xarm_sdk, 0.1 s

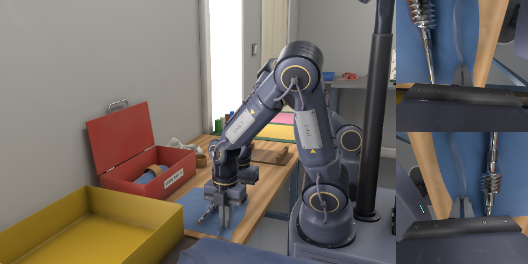R 330 114 14, 0 1 -100, 100 1 0, 8. L 318 256 13, 0 0 -100, -100 0 0, 2. Camera -61 1112 560, 45 -85 -28, -89 -46 -4
right.set_servo_cartesian([329.6, 114.0, 13.7, -179.9, -0.5, 90.3])
right.set_gripper_position(63)
left.set_servo_cartesian([317.9, 255.7, 13.4, -179.8, -0.2, -90.0])
left.set_gripper_position(15)

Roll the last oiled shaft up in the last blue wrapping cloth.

right.set_servo_cartesian([330.5, 113.8, 17.0, -179.8, -0.4, 90.3])
right.set_gripper_position(50)
left.set_servo_cartesian([318.8, 255.5, 17.6, -180.0, -0.1, -90.0])
left.set_gripper_position(0)
